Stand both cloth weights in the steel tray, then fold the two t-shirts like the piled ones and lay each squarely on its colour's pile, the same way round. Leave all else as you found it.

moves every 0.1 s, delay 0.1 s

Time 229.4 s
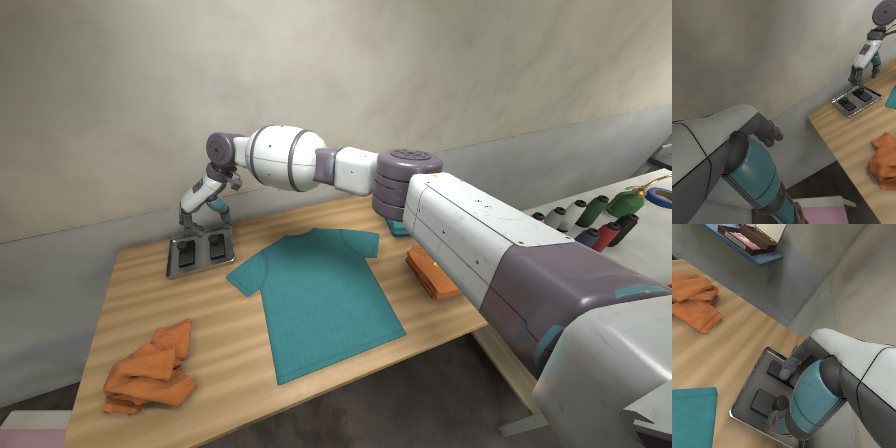C545 R407639382500600501406500467050t521522653i530594654m506593654e532574347 L339566263500600500535500406119t521513652i530370654m506370654e353592159 E480545

hold
hold
hold
B500498500
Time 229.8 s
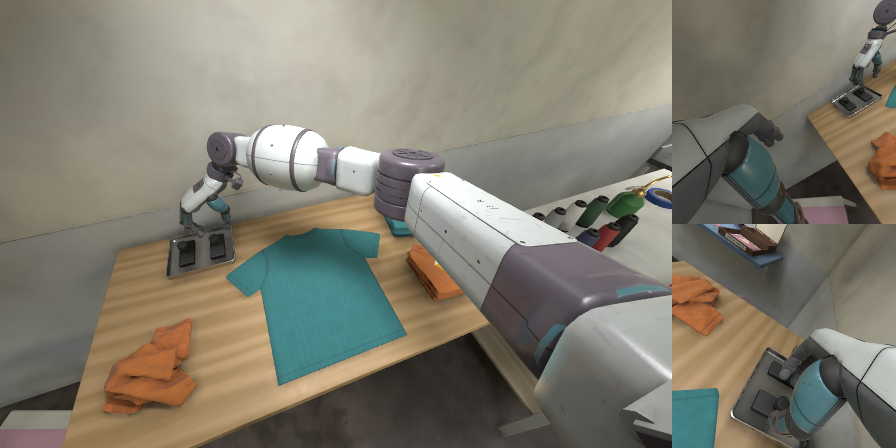C545 R407639381500600501406500467050t521522653i530594654m506593654e532574347 L339566263500600500535500406119t521513652i530370654m506370654e353592159 E480545

B498493500
B496486501
B495479501
B494473501
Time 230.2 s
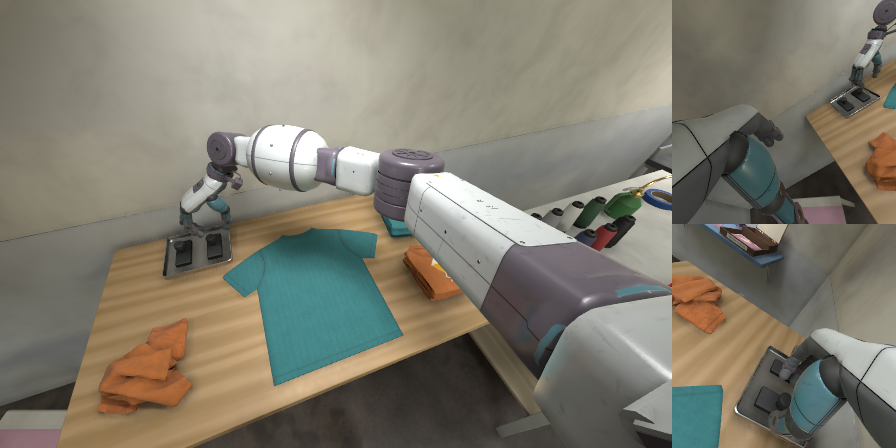C545 R408639381501600500406501467050t521522653i530594654m506593654e533574347 L339567263500600500535500406119t521513652i530370654m506370654e354592159 E480545

B493469501
B492467501
B492467501
B492468501
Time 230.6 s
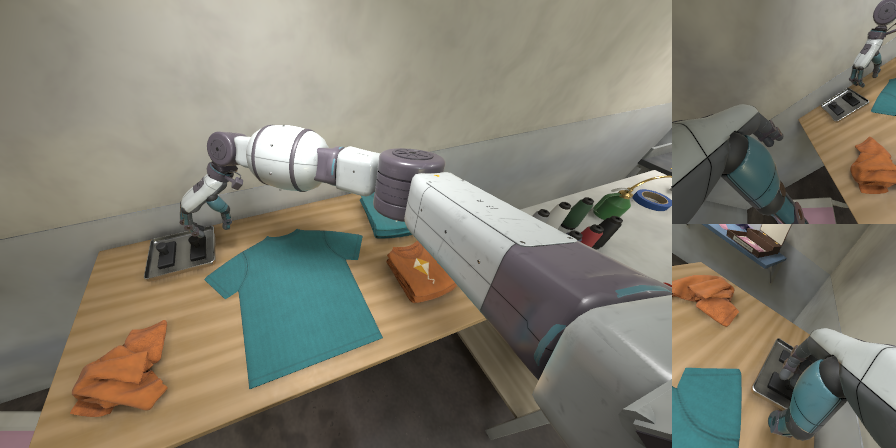C545 R407639381500600500406500467050t521522653i530594654m506593654e532574347 L339566263500600500535500406119t521513652i530370654m506370654e353592159 E480545

B493470501
B494474501
B495479500
B496486500
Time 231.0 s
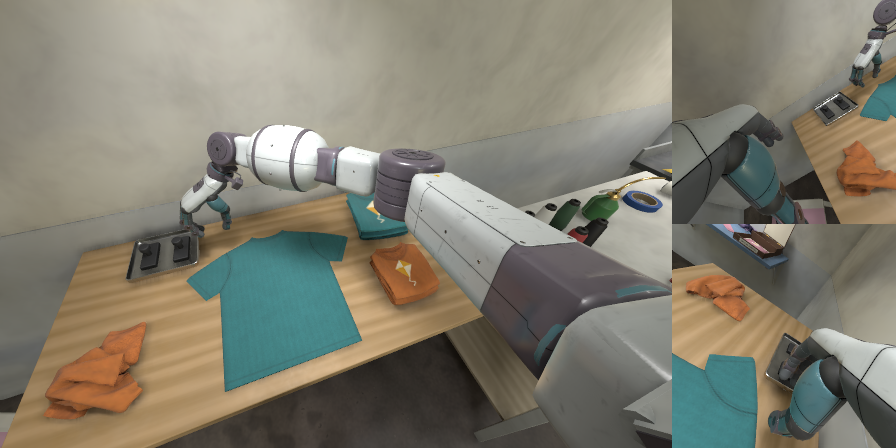C545 R407639381500600500406500467050t521522653i530594654m506593654e530574347 L339566263500600500535500406119t521513652i530370654m506370654e351592159 E480545

B498493500
hold
hold
hold
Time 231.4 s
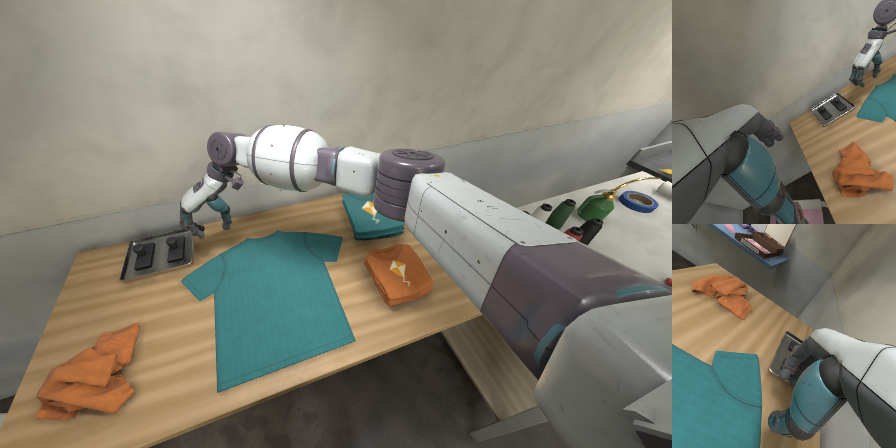C545 R407639381500600500406500467050t521522653i530594654m506593654e532574347 L339566263500600500535500406119t521513652i530370654m506370654e353592159 E480545

hold
hold
hold
hold
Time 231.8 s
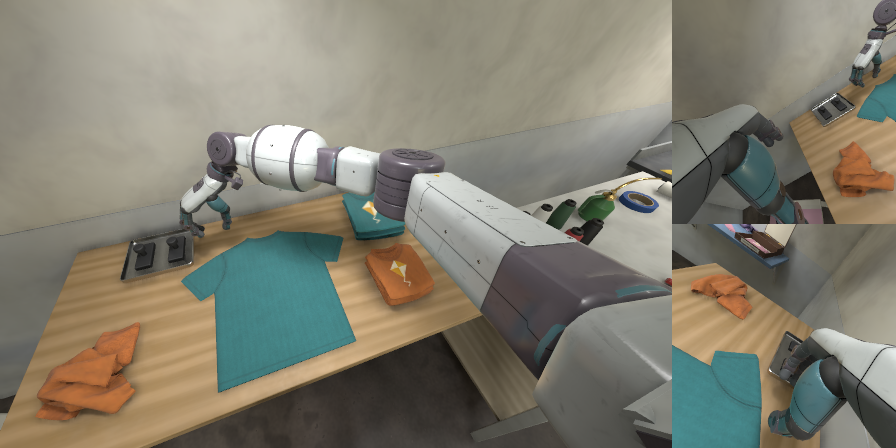C545 R407639381500600500406500467050t521522653i530594654m506593654e532574347 L339566263500600500535500406119t521513652i530370654m506370654e353592159 E480545

hold
E503500
E521503
E548507
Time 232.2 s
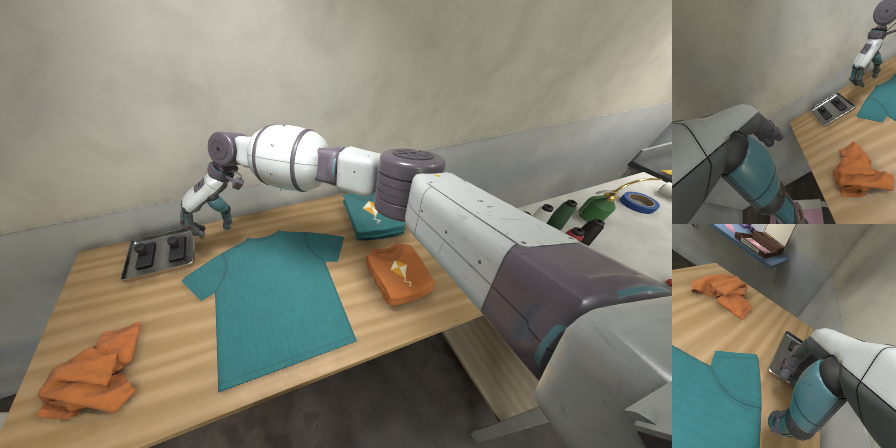C546 R411639383500600500405500469050t521522653i530594654m506593654e535574346 L340566267500600500533500405119t521513652i530370654m506370654e352592162 E481545

E571511
E574511
E555508
hold
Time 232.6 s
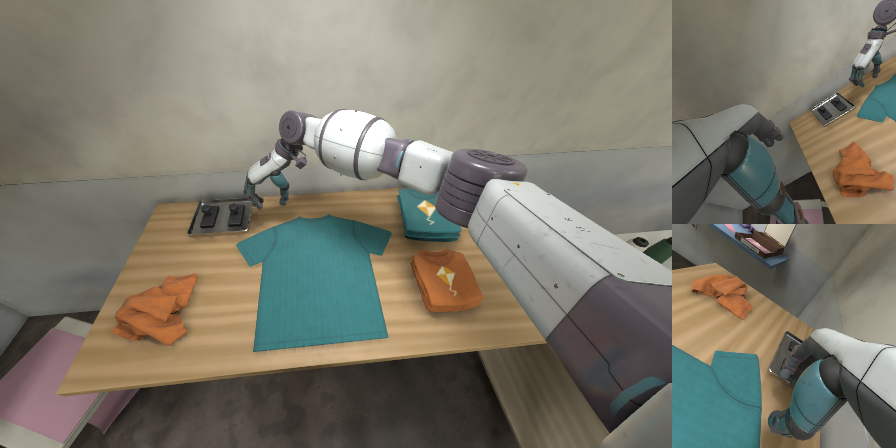C548 R453638401500600500400500494050t521522653i530594654m506593654e564573334 L355565307500600500507500400119t521513652i530370654m506370654e340591203 E496547

hold
hold
hold
hold
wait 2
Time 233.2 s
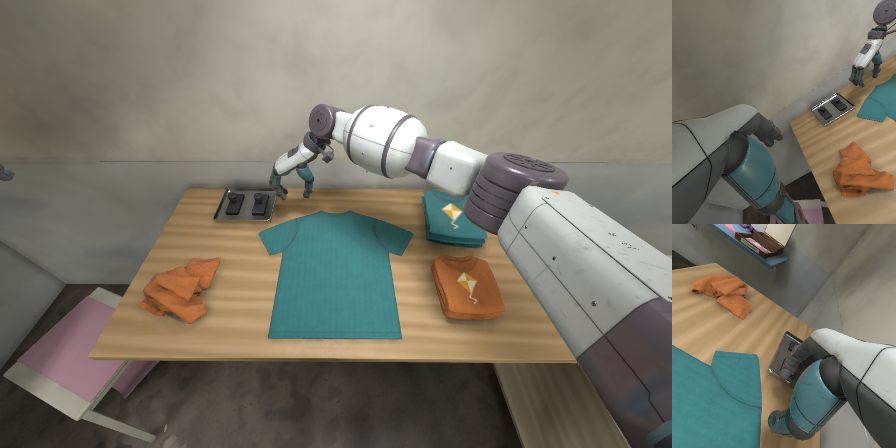C548 R465638404500600500400500501050t521522653i530594654m506593654e571573329 L361565317500600500500500400119t521513652i530370654m506370654e338591214 E500548

B493500500
B482500500
B475500500
B479500500
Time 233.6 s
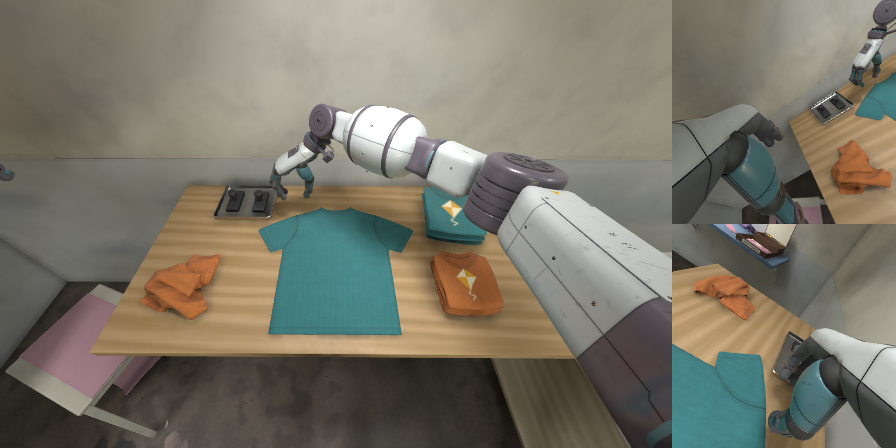C549 R466638404500600500400500501050t521522653i530594654m506593654e571573328 L361565317500600499500499400119t521513652i530370654m506370654e338591213 E500548

hold
hold
hold
hold
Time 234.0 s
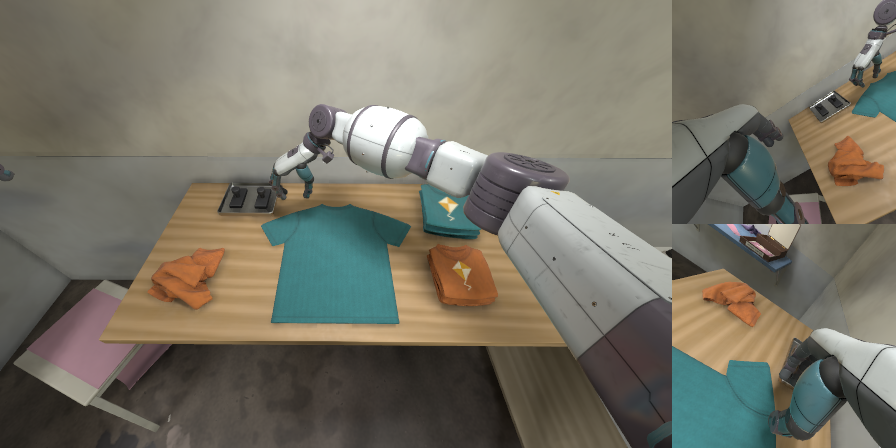C548 R466638404501600500400501501050t521522653i530594654m506593654e571573329 L361565317500600500500500400119t521514652i530370654m506370654e338591213 E500548

hold
hold
hold
hold
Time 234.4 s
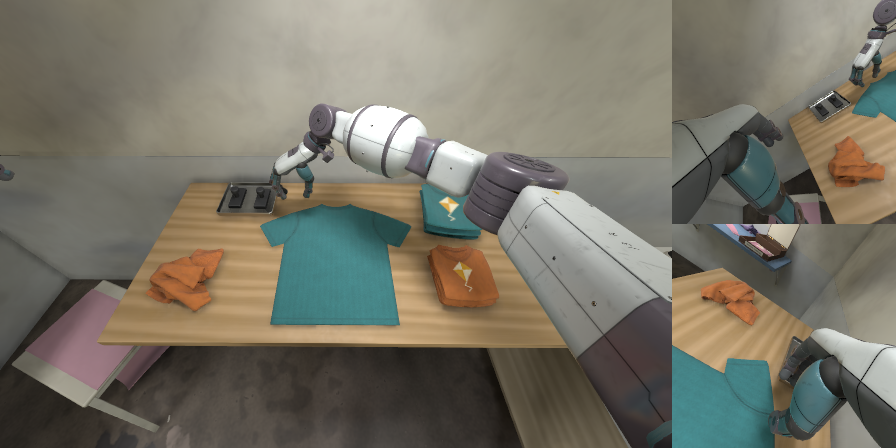C548 R465637405500600501400500501050t521522653i530594654m506593654e571573330 L361565317500600500500500400119t521514652i530370654m506370654e338591215 E500548

hold
hold
R500499499500499500500t500502500i500498500m500498500 L502510501t500498501i500502501m500503500
Rt500504500i500496500m500495500 L505522502t500494501i500506501m500506500
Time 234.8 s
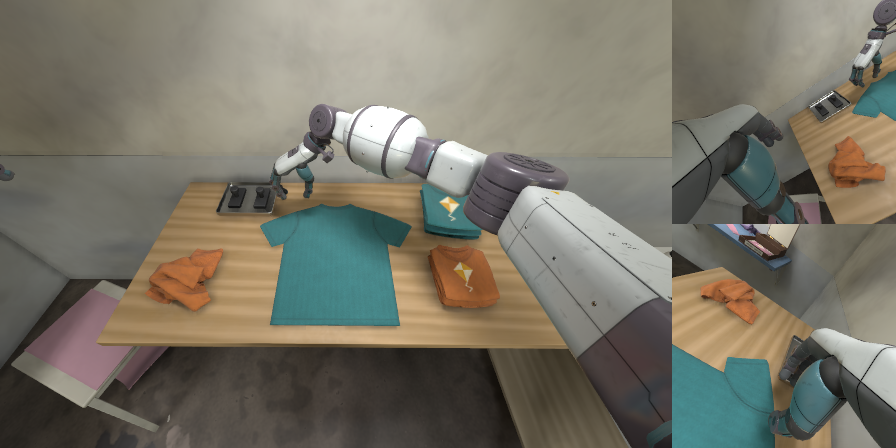C548 R465638404500600500400500500050t521523653i530593654m506593654e571573329 L361567317500600500500500400119t521513652i530371654m506370654e339592213 E500548

R499500499500498500500t500504500 L509535506t500491501i500509501m500509500
R499501500500497500500t500504500i500496500m500495500 L512542509t500490501i500510500m500510500
R499502500500497500500t500503500i500497500 L514546509t500490500i500510500m500511500
R498501500500497500500t500503500i500497500 L516546507t500489500i500510500m500511500
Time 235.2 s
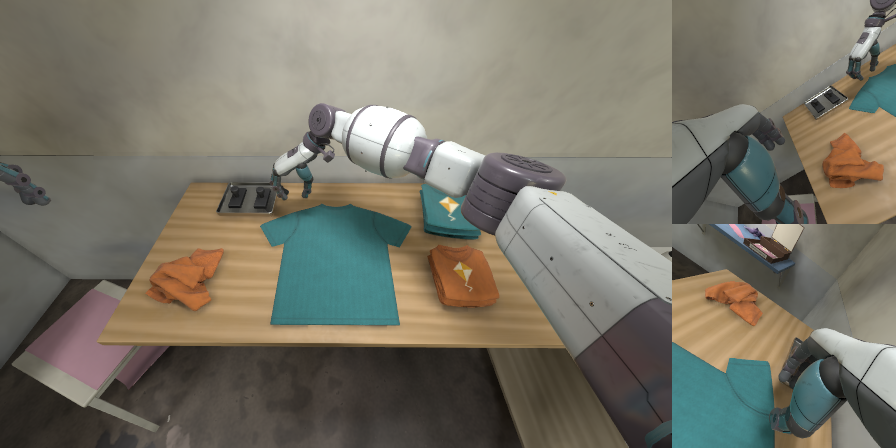C548 R465638404500600500400500497040t522527653i530588654m506587654e570573329 L366584320500600500500500400098t522501653i530384655m506383654e344602209 E500548

R497500499500497500500t500505500i500498500m500499500 L518544506t500489500i500510500m500511500
R497500498500497500500t500499500i500501500 L520543506t500489500i500510500m500511500
R497501498500497500500t500501500i500500501 L522542505t500489500i500511500m500511500
R497501499500497500500t500507498i500495499m500497499 L524542505t500490500i500511500m500511500
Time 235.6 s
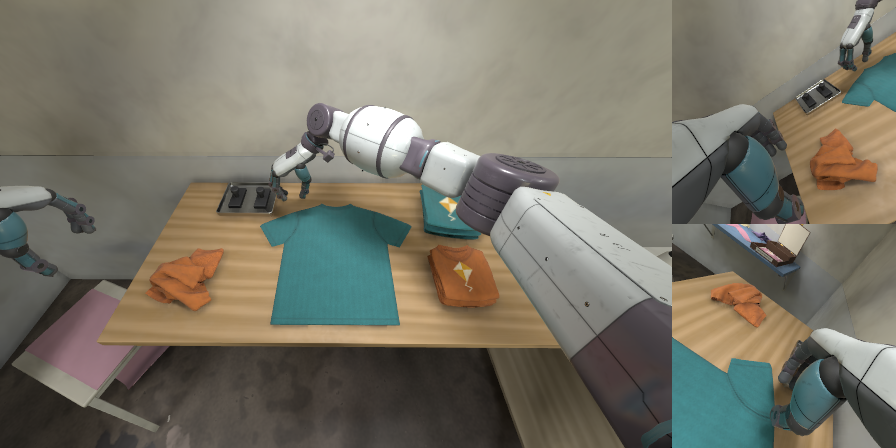C548 R464638404500600500400500493037t522529653i530587654m506586654e568574330 L373601323500600500500500400074t522489653i530395655m506395654e348608206 E500548

R496501499500497500500t500501500i500499500m500500501 L526540504t500491500i500511500m500511500
R496502498500496500500m500501500 L529539503t500491500i500511500m500511500
R495502497500496500500i500502501 L531537503t500491500i500511500m500511500
R494502497500496500500m500501500 L532535503t500491500i500506500m500505500
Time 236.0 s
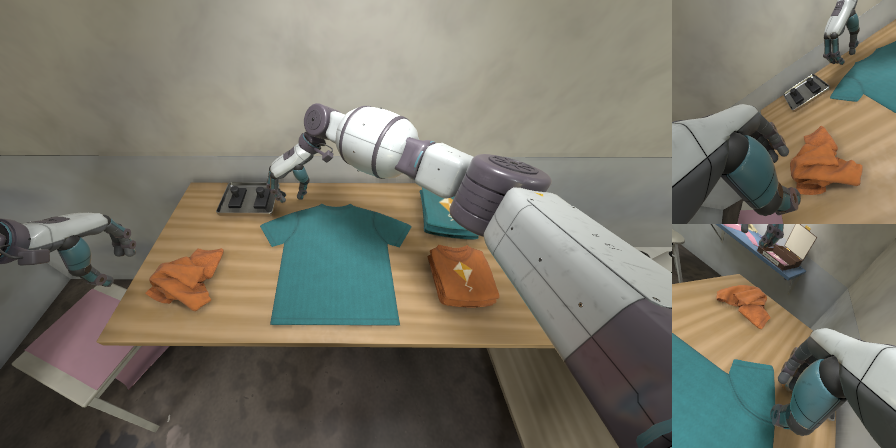C548 R462639402500600500401500487035t521531653i530586654m506586654e565574330 L387620325500600500500500400045t522476653i530411655m506411655e356617201 E500548

R494502497500496500500 L535533501t500501500i500501500m500501500e517519498
R494503497499495500500 L537531500t500495499i500506499m500503499
R493503497500494500500 L540527498t500499500i500502500m500502500
R491504496500493500500 L543522497t500496500m500502500
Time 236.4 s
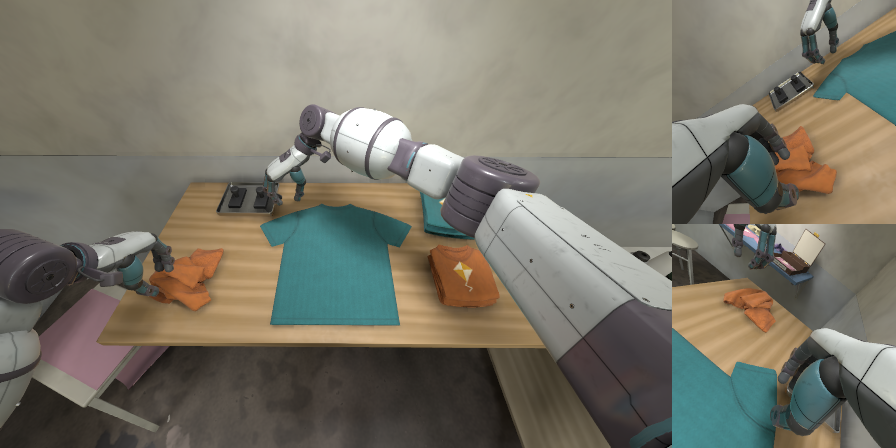C548 R460640401500600500402500480036t521530653i530586655m506587654e562575330 L400633325500600500500500400037t522472653i530416654m506414654e361623201 E500548

R491506495500492500500 L544519495t500493499i500503499m500502500
R490507494500492500500 L545517494t500499500i500499500m500501500
R489507495500493500500 L545515494t499500500
R489508495500493500500 L546515494m500499500
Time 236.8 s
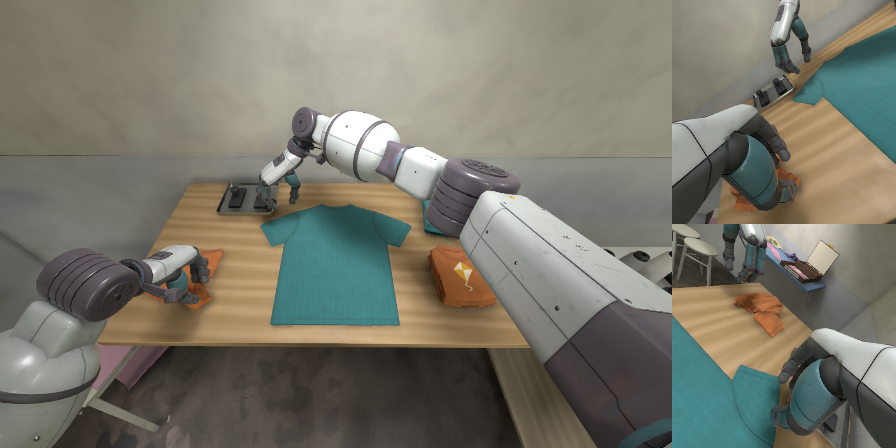C548 R456642399500600500405500469036t521530653i530586655m506587655e555576330 L420641323499600500500500400032t522468653i530417654m506416654e368631203 E500548

R489509495500493500500 L546515495t500501500
R490510495500493499500 L546514496
R489511495500493500500 L546515496
R490513495500493500500 L545515497
